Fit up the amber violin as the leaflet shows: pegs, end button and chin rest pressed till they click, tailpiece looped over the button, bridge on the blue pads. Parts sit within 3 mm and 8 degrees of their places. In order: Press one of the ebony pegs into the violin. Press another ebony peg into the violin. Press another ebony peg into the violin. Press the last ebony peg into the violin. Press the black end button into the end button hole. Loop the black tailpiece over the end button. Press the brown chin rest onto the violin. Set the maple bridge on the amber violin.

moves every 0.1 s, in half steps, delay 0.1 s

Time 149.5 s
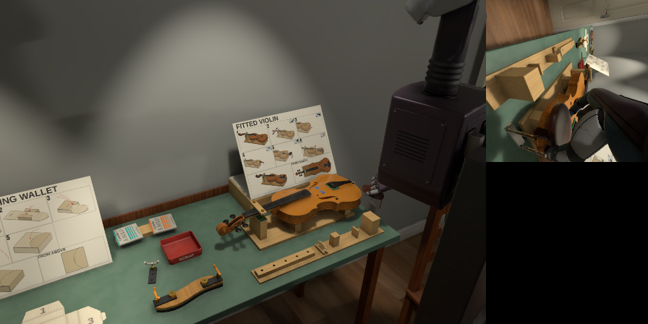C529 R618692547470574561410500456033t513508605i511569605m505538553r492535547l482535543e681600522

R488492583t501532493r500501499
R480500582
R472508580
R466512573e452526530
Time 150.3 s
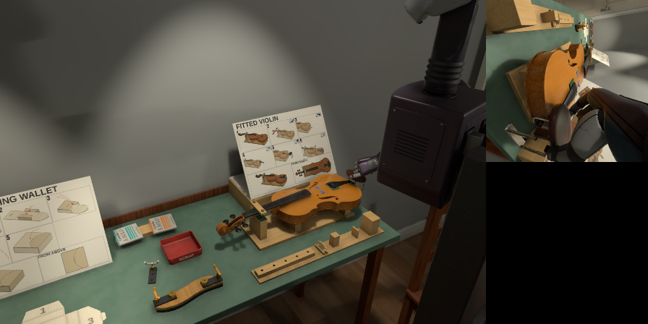C529 R609694573470574560410500456033t512508605i511569605m505538553r492536547l482536542e668606530

hold
hold
R497498496
R494498495501502498500
R488498492499502497500e495494506
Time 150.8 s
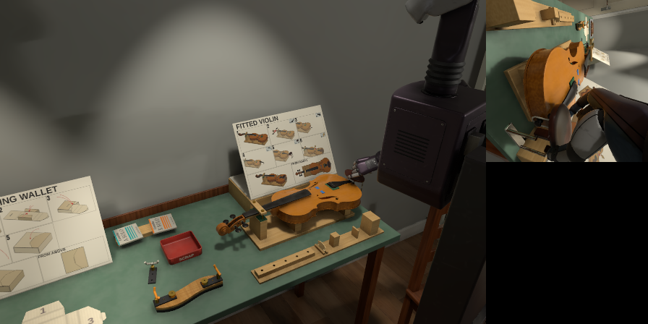C529 R608694573471574561410500456033t512508605i511569605m505538553r492536547l482536542e668606530

R485498490498502499500e495494506
R481498488e492498507
R479498488
R478498487
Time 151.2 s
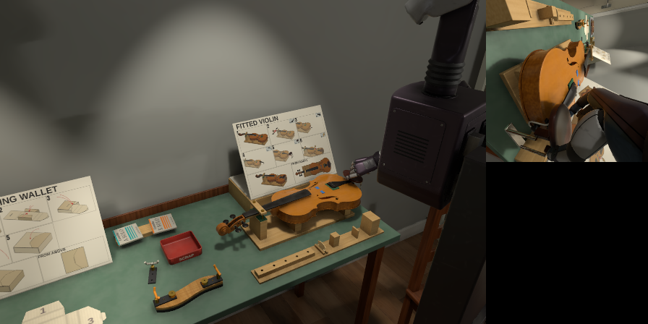C529 R605694572471574560410500457033t512508605i511569605m505538553r492536547l482536542e667606531

R479500488
R481500488
R485498490
R485498490t500532493
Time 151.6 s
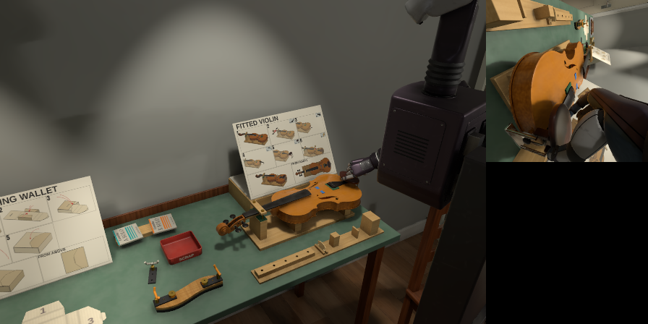C529 R602694570471574560410500457033t512508605i511569605m505538553r492536547l482536542e666607531

R483498489
R483500489
R479498488
R478498487
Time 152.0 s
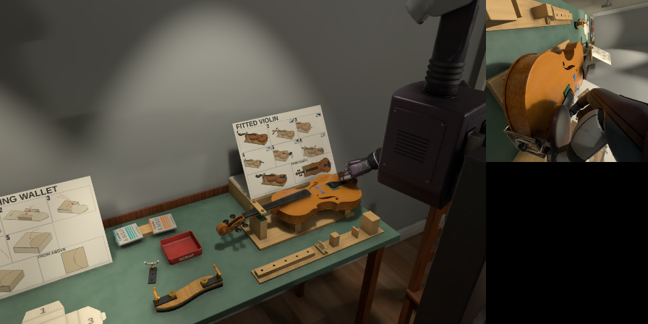C529 R600694569472574561409500458035t511505604i512566605m505538553r492536547l482536542e666607531

R476496486t502535493i504475493
R475496483
R473496482i503479494
hold
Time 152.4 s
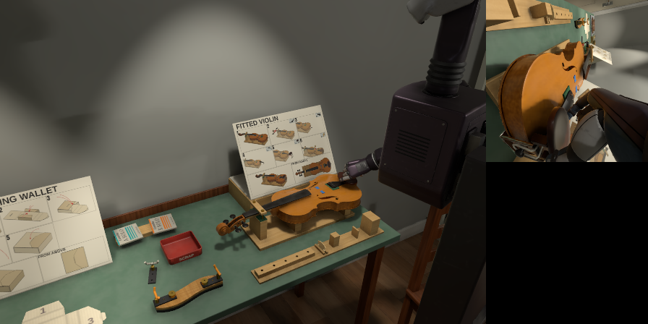C529 R599694568473574561409501458037t511500604i513562605m505538553r492536547l482536542e666608530

R476496486t504539493i504477493
hold
R478496485
R485498486
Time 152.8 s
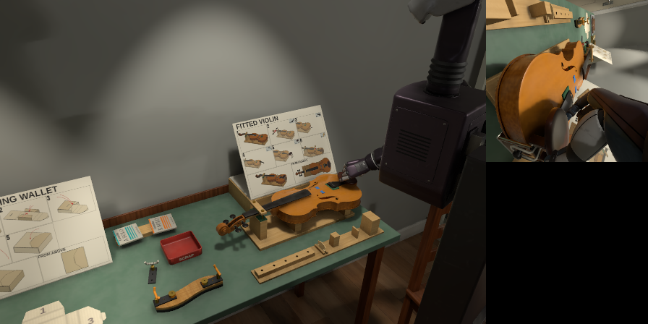C529 R598694568473574561409501458038t513499604i515560605m505538553r492536547l482536542e666608530

R492498489
R498498495
R505498498
R511500501
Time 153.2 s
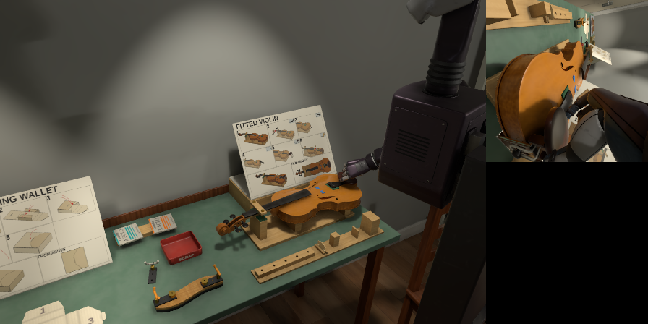C529 R599694569472574561409501458037t513501604i515563605m505538553r492536547l482536542e666608531

R513500502t501537494i501475492
hold
Rt501532495
hold
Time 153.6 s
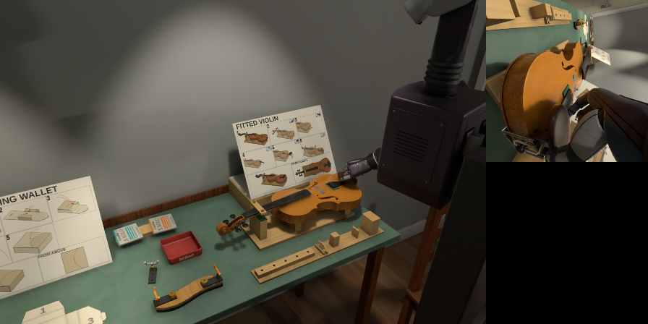C529 R600694569471574560410500457035t513505604i513566605m505538553r492536547l482536542e666607531

hold
Rt501523497i503478495
Rt500508500i501492499
Rt500498500i500501500
Rt500496500i500502500
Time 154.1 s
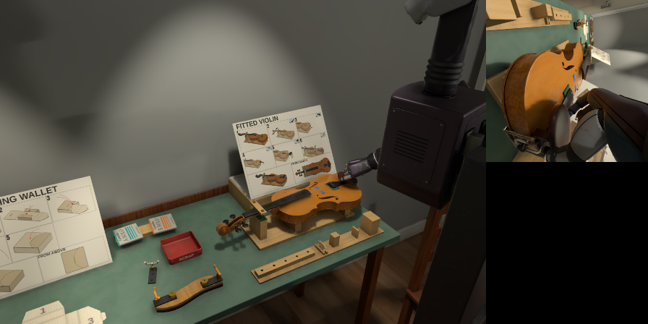C529 R600694569471574560410500457036t513505604i512569605m505538553r492536547l482536542e666607531

Rt500494500i500503500
R501498498t500490500i500512500m500499504r500500503l500499503
Rt500494500i500513500m500499506r500499503
Rt500498500i500509500m500499506r500498506l501498505
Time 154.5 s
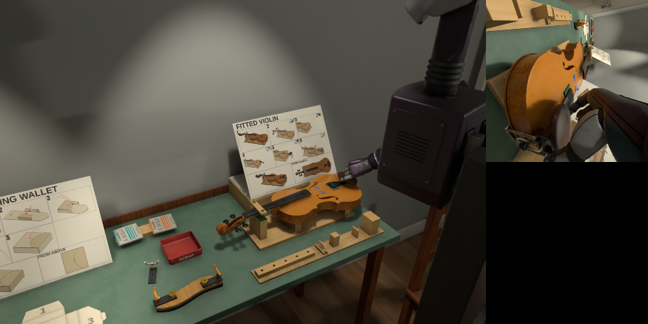C529 R601694569471574560410500457051t513496604i512581606m505537556r492535549l482535544e666607531

Rt500502500i501500500m500500505r500499503l500499502
Rl501498503
R499496497i500498500m500500502r500500502l500499502
R500488496
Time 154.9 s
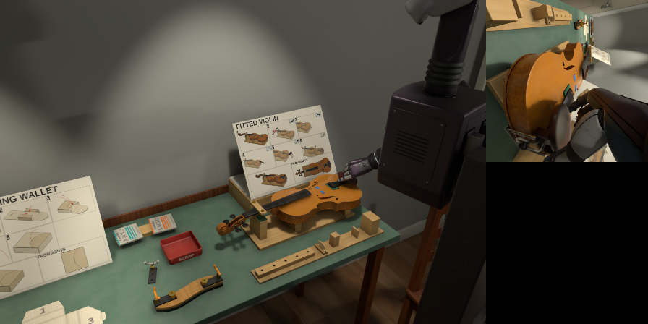C529 R601694569471574560410500457049t513498604i513581606m505536561r492534553l482532548e666606531

R502478496m500500501l500500501
R503466495r500500502l500500501
R504460493
R504466493
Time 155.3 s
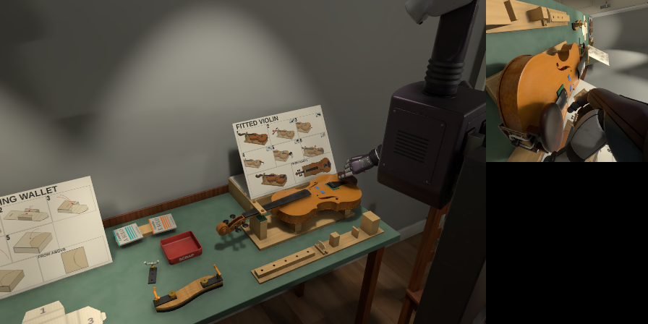C529 R602688569471574560410500457049t513497604i512581606m505536562r492534555l482532549e669602531

R503474495
R502486496
hold
hold
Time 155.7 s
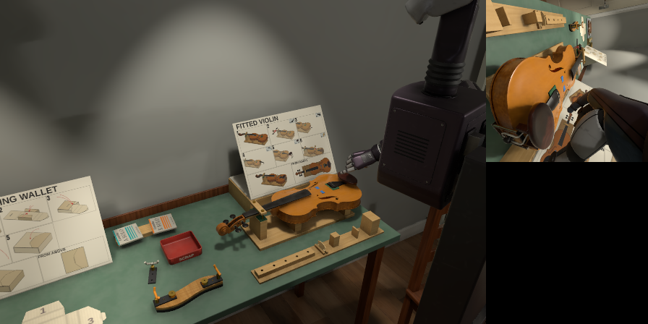C529 R602685568471574560410500457049t513497604i512581606m505537562r492534555l482532550e671600530

R494498486t500506500i500495500
R488496470501500503500t500512500i500489500
R483496440499500506500t500512500
R474496416498500508500t500511500i500490500
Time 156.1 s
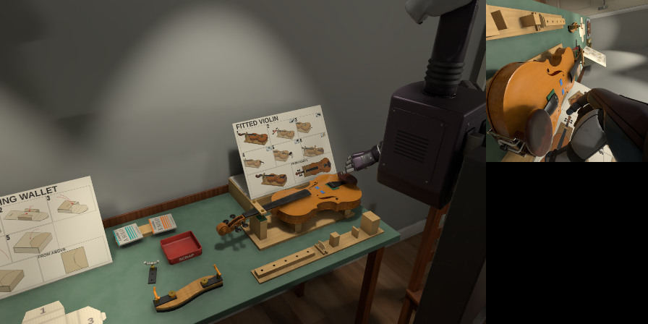C529 R600684563470574560410498457035t513507604i512572606m505537562r492534555l482532550e673601528

R468494397497500510500t500510500i500490500
R465494394499498511500t501506500i501493500
R465492391498498513500t500502500i500495500
R461492389499500511500t500502500
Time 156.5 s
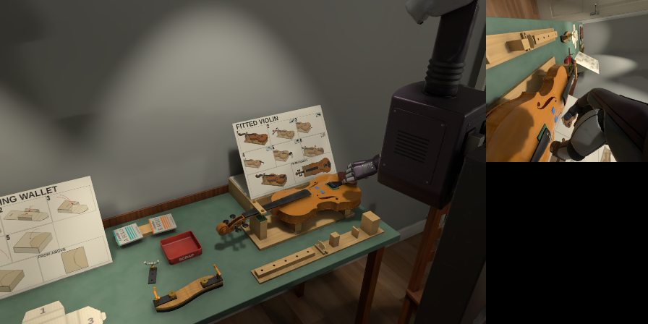C529 R594683540463572559410490457022t513515605i513562606m505536562r492534555l482532550e678606523

R461496389499500511500t500508499i501489498m500500499r500500499
R458502390499500511500t500501500i500499500m500500501r500500501e487540491
R454516395497498510500t499500500m500500501
R448532403499498506500t500498500m500500501r500500501
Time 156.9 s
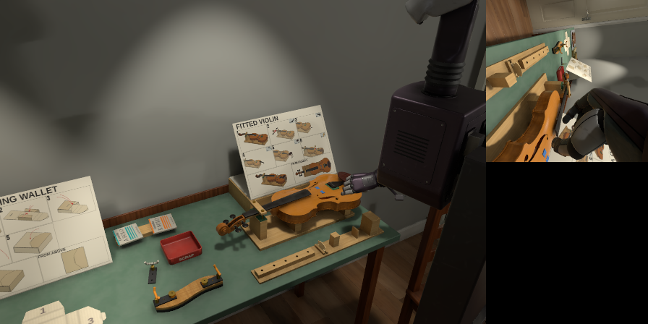C529 R586684521459570558411484457017t513518604i513559605m505536563r492534556l482532550e675614520

R440552413t500499500
R439564425499500502500
R442570438
R445572444
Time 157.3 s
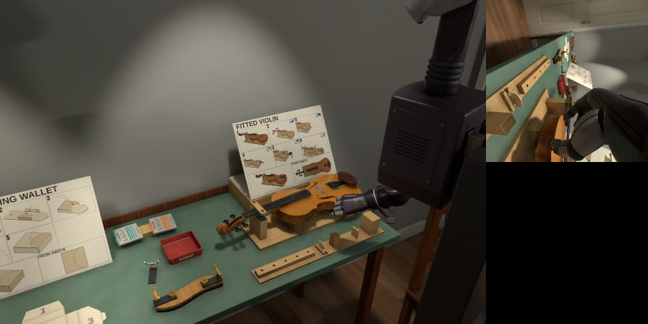C529 R575695506458570558412482457019t513517604i513561606m505536563r492534556l482532550e666632513

R453568459
R465562476e458546473
R479556494e467530481
R485552504
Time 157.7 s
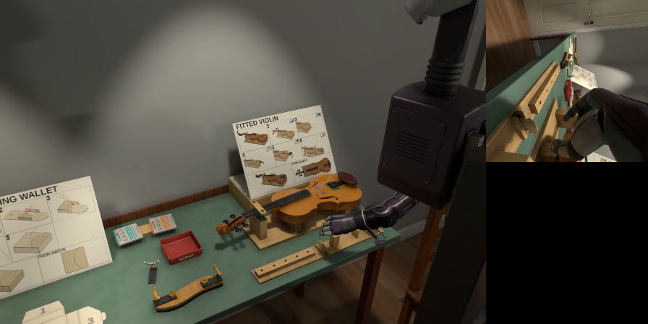C529 R568708500458570558412482457019t513517604i513561606m505536563r492534556l482532550e657642506

R491538509
R495524506
R496512503
hold
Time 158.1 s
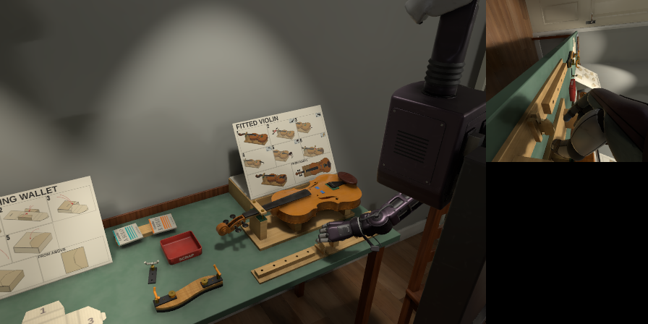C529 R566714501458570558412482457019t513517604i513561606m505536563r492534556l482532550e654644504

hold
hold
R500506500t500505500i500493499
R500514500
R500522500500498500500i500494500
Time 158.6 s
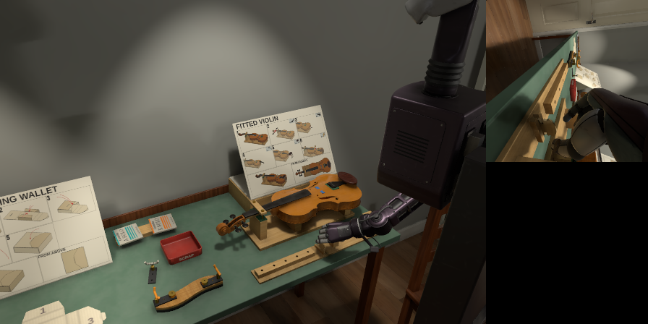C529 R566716502458570558412482457013t513521604i513556605m505536563r492534556l482532550e654645504

R498524499t500504500i500496500
R498518499t500504500i500496500
R498508499i500495500
Rt500504500i500495500
